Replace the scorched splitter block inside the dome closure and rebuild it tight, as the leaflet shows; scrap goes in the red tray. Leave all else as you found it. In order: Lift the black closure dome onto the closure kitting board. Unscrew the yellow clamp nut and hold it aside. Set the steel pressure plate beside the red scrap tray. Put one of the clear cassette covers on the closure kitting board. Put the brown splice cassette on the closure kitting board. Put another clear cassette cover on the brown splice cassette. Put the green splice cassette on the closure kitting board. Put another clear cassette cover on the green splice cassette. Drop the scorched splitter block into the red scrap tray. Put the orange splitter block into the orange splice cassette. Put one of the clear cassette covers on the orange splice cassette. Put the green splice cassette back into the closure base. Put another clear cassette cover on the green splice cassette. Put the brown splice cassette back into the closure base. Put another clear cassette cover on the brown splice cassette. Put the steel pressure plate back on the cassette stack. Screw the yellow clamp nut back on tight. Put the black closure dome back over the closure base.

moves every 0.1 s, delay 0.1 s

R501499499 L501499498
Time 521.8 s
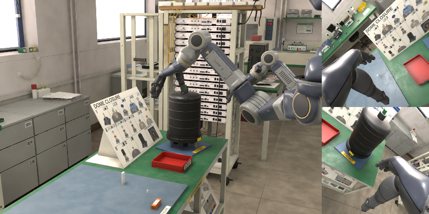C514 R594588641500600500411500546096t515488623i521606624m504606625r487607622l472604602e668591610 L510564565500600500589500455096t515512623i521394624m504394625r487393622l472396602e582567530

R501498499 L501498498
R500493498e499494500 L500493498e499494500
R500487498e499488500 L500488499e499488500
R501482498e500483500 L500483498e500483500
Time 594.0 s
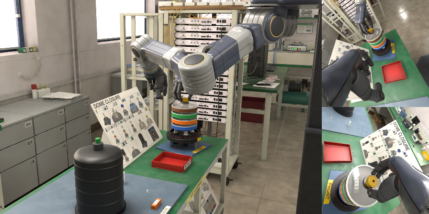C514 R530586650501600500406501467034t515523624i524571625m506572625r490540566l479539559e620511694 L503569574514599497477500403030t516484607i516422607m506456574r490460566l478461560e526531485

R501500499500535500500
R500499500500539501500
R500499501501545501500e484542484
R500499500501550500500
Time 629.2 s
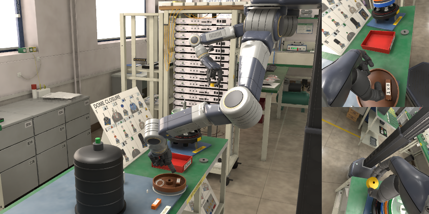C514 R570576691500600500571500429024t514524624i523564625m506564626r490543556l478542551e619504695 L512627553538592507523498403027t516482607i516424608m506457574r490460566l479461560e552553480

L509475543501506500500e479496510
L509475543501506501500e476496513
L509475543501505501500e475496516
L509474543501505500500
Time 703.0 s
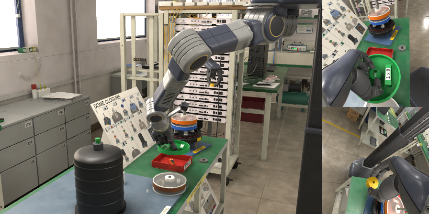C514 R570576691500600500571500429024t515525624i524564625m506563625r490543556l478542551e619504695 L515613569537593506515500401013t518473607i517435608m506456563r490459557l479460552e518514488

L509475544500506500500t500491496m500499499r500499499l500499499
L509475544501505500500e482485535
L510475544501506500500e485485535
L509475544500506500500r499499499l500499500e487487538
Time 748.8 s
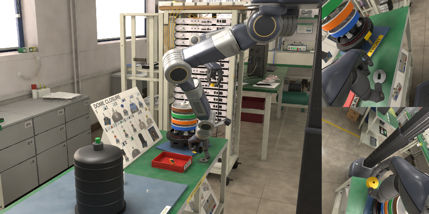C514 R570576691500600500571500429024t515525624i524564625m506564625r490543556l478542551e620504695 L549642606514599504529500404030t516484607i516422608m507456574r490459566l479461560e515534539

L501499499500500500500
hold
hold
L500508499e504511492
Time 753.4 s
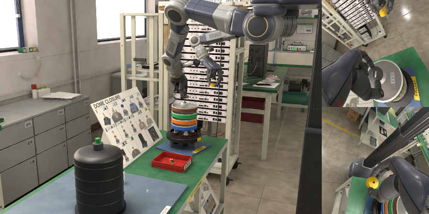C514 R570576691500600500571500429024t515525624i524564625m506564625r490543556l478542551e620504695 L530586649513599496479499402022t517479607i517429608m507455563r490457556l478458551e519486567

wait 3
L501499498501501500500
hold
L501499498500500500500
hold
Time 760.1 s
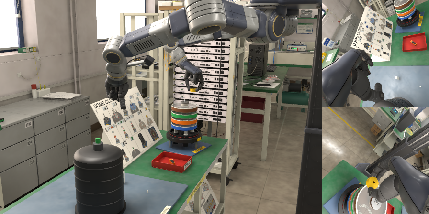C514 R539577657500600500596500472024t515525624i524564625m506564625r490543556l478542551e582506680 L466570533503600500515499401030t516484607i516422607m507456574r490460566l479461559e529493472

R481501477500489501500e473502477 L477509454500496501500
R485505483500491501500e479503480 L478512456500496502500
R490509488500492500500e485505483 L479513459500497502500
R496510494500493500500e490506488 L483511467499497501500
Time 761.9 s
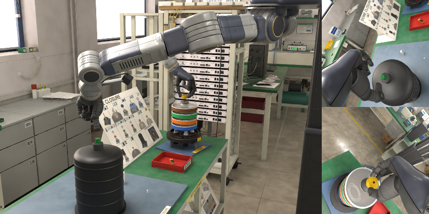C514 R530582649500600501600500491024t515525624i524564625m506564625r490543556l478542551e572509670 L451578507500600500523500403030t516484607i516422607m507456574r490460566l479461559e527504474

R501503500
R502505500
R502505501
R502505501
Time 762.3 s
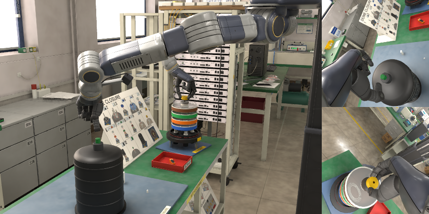C514 R530584649500600501600500491024t515525624i524564625m506564625r490543556l478542551e571510670 L451578507500600500523500403030t516484607i516422607m507456574r490460566l479461559e527504474

R502505500
R502503500
hold
hold
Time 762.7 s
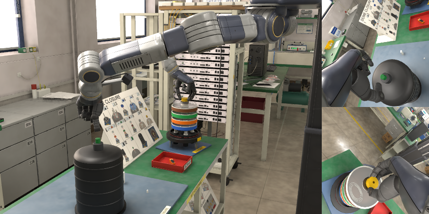C514 R530585649500600501600500491024t515525624i524564625m506564625r490543556l478542551e571511669 L451578507500600500523500403030t516484607i516422607m507456574r490460566l479461559e527504474

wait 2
R501499500499522500500
R501500499499545500500e514508513
R501500499500552500500
R501499500500553500500
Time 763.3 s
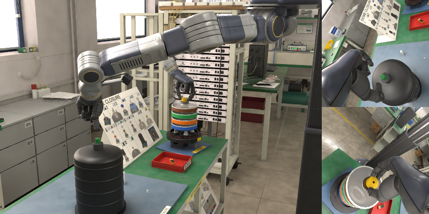C514 R530585649500600500586500450024t515525624i524564625m506564625r490543556l478542551e577514675 L451578507500600500523500403030t516484607i516422607m507456574r490460566l479461559e527504474

R501500499499553501500e535512526
R500500499500553501500 L501499500
R500499500500553500500e546507524
R500500500499552500500
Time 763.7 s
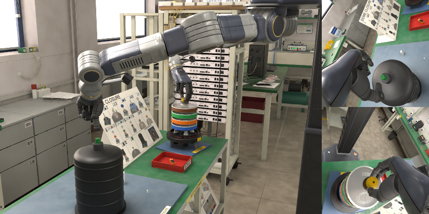C514 R530586649500600501522501403024t515525624i524563625m506564625r490543556l478542551e596518686 L451578507500600500523500403030t516484607i516422607m507456574r490460566l479461559e527504474

R500500500499552501500e547503517 L501499500
R500499500500552501500
R500499501500548500500e533490510
R499500501500544500500e516470509
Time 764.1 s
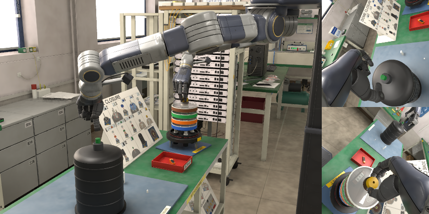C514 R530586649500600500447500415024t514525624i524563625m506564625r490543556l478542551e615517692 L452578507500600500523500403030t516484607i516422607m507456574r490460566l479461559e527504474

R499500500500537501500e499450507
R500499500500526501500e487448502 Le499502501
R500500501499519501500e481454496
R500500501499517500500e480462493
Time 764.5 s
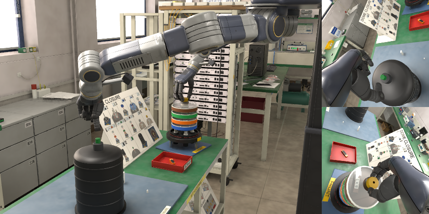C514 R530586649500600501413500450024t514525624i524563625m506564625r490543556l478542551e612495694 L451578507500600500523500403030t516484607i516422607m507456574r490460566l479461559e527504474

R500499501500516500500e484474493
R501500500500516500500
R501500500499517500500
R501500500500523500500e515540507
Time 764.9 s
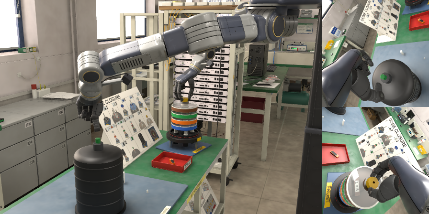C514 R530586649500600500404500473024t514525624i524563625m506564625r490543556l478542551e610492693 L451578507500600500523500403030t516484607i516422607m507456574r490460566l479461559e527504474

R501500501500532500500t504519495i498490497
R501500502500539501500e503551498
R500500502500546500500
R500500501500551500500e471541485
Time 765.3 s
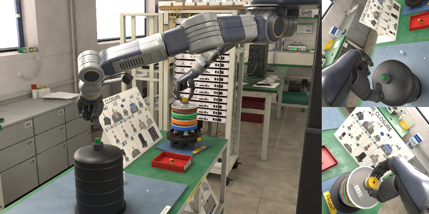C514 R530586649500600499403500523024t515525624i523563625m506564625r490543556l478542551e612513693 L452578507500600500523500403030t516484607i516422607m507456574r490460566l479461559e527504474

R501500502501553500500
R501500502501554500500e457533474
R501500502500554499500
R502500501500550499500e463525469
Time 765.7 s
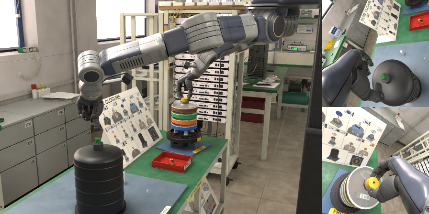C514 R530586649499600499448500586024t514524624i523563625m506564625r489543556l478542551e595528683 L451578507500600500523500403030t516484607i516422607m507456574r490460566l479461559e527504474

R503500501501532499500
hold
R503499501500502499500t506519495
hold
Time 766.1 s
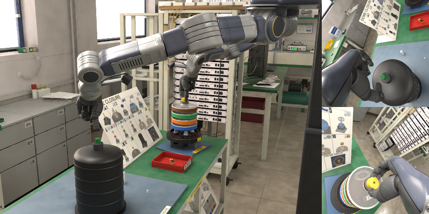C514 R530586649499600500484500599024t513525624i523563625m506564625r490543556l478542551e590531678 L451578507500600500523500403030t516484607i516422607m507456574r490460566l479461559e527504474

R502500501t504514497i499493498m500496499
Rt500505499i500497499m500499500
Rt499499500i500501500m500501500
Rt499498500i500502500m500502500
Rt499497500i500503500m500504500
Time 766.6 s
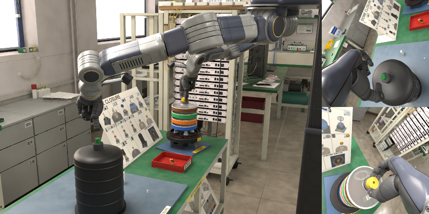C514 R530586650500600500484500599028t514522624i524565625m506565625r489543556l478542551e590531678 L451578507500600500523500403030t516484607i516422607m507456574r490460566l479461559e527504474

Rt499497500i500503500m500504500
Rt500498500
Rt501501500i500504500m500503500r500498503l500499503
R502499500500497500500r500499503
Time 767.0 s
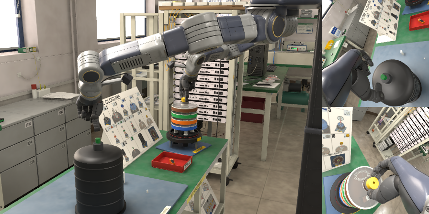C514 R530586650500600500484500599034t514520624i524568625m506569625r490542557l478542552e590531678 L451578507500600500523500403030t516484607i516422607m507456574r490460566l479461559e527504474

R501500500500478500500t501502500m500502500r500498506l501498506
R501500500500457500500i500501500l500499503e528479525
R503499500500448500500r500500504l500500503
R503499500499447500500r500500502l500500502e541470527
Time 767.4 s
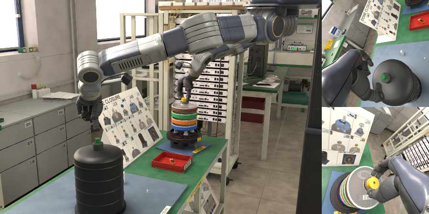C514 R530586649500600501436500577034t514522624i524571625m506571625r490541563l478540557e600524686 L451578507500600500523500403030t516484607i516422607m507456574r490460566l479461559e527504474

R502500500499447500500r500500502e539465523
R502499500499448500500r500500502l501500501
R502499500499453500500r500500502l501500501e519458510
R501499500499459501500
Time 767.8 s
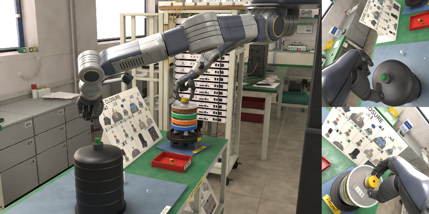C514 R531586649502600501401502510034t514522624i524571625m506571625r490541565l478540559e614507694 L451578507500600500523500403030t516484607i516422607m507456574r490460566l479461559e527504474

R501499500499465501500l500499501e487445497
R500499500499476501500e478447492
R500498500499485501500
R501498501499489500500e480470488
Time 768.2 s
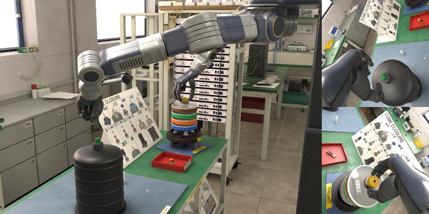C514 R530586649501600500404501471034t514522624i524571625m506571625r490541566l478539560e607486691 L451578507500600500523500403030t516484607i516422607m507456574r490460566l479461559e527504474

R501499502500490500500l501500500
R500499501500490501500e502506502
R501500499500489501500
R502500500500489500500
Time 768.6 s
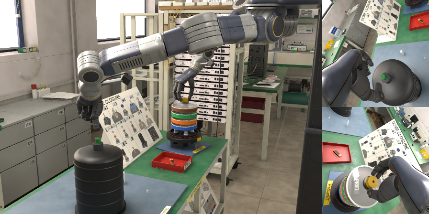C514 R530586649500600501410500456034t514522624i524571625m506571625r490541566l479539560e607487691 L451578507500600500523500403030t516484607i516422607m507456574r490460566l479461559e527504474

R503499500500489500500
R502499500500489500500
R501500499500483500500
R501500500500472500500e503540500
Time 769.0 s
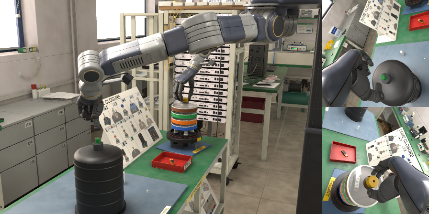C514 R530586649500600501421501439034t514522624i524571625m506571625r490541566l479539560e613500694 L451578507500600500523500403030t516484607i516422607m507456574r490460566l479461559e527504474

R501500500499464500500
R501500500499457500500e478526492
R501500500500451500500
R501499500501448500500e453508483
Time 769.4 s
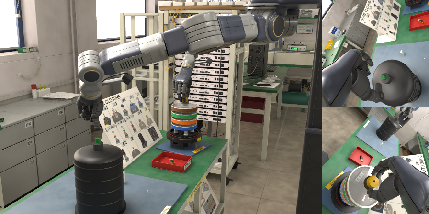C514 R530586650500600500473500404034t514522624i524571625m506571625r490541566l479539560e606513691 L451578507500600500523500403030t516484607i516422607m507456574r490460566l479461559e527504474

R502500500501447500500
R501499500500447500500e448498474
R502500500501447500500
R502499500501447500500e453492468
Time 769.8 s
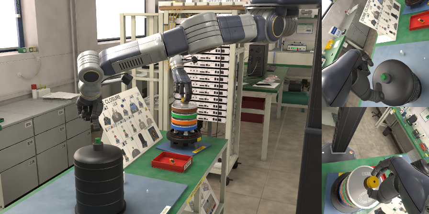C514 R530586649499600499551500414034t514522624i524571625m506571625r490541566l479539560e585513681 L451578507500600500523500403030t516484607i516422607m507456574r490460566l479461559e527504474

R502499500501446500500
R501499501502446500500e467491470
R501500502502447500500
R500499502501463500500
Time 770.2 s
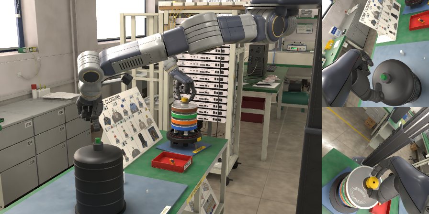C514 R530586649500600499598500478034t514522624i524571625m506571625r490541566l479539560e571509670 L451578507500600500523500403030t516484607i516422607m507456574r490460566l479461559e527504474

R501499501501485500500e492493491
hold
hold
hold
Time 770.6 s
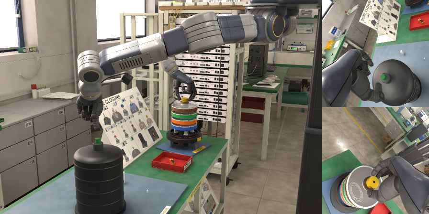C514 R530586649500600500600500491034t514522624i524571625m506571625r490541566l479539560e570507668 L451578507500600500523500403030t516484607i516422607m507456574r490460566l479461559e527504474

R501499501
Rt501505500i500496500m500495500
hold
Rt500504500i500496500m500495500
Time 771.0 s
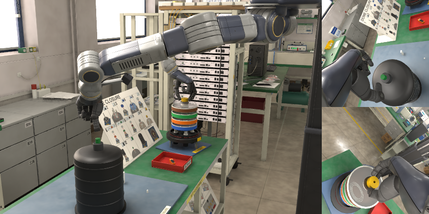C514 R530586649501600500600499491027t515526624i524568625m506568626r490541566l479539560e570507668 L451578507500600500523500403030t516484607i516422607m507456574r490460566l479461559e527504474

Rt500504500i500495500m500499499
Rt500499500
Rt500504499i500499500m500497499
Rt501510497i499497498m500493498r500500498l500500498
Rt501513497i499496498m500493498r500500497l501500497
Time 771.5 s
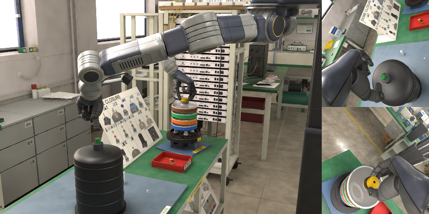C514 R530586649500600500600500491025t515527624i524566625m506567625r490541566l479539559e570507668 L451578507500600500523500403030t516484607i516422607m507456574r490460566l479461559e527504474

Ri499495498m500493498r500500497
Ri499495499r500500497l501501497e501508500
Rm500492498r500500497e503513501
R502500500500502500500t501512497r500500497l500500498
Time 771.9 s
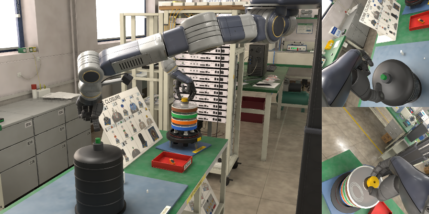C514 R530586649500600500600500491024t515528624i524566625m506567625r490541562l479540555e571510669 L451578507500600500523500403030t516484607i516422607m507456574r490460566l479461559e527504474

R502500500500520501500i499494499r500500497l500500498
R502499500500541501500t501513497l500500498
R502500500500551500500t501514496r500501497l500501498e521511519
R501500501500553500500i499494498m499492497l500501498
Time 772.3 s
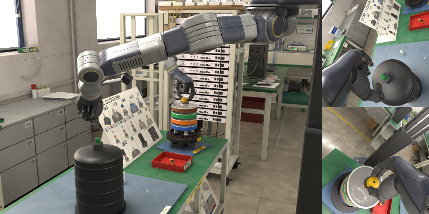C514 R530586649500600500582500443023t515527624i523565625m507567626r490541558l479540553e577514674 L451578507500600500523500403030t516484607i516422607m507456574r490460566l479461559e527504474

R502500500500553501500t501515496i499493498m499491497r500501498
R502500500500553501500t501516496r500501499l500501499
R501500501500553500500r500501499e545512523
R501500501500553500500r500501499
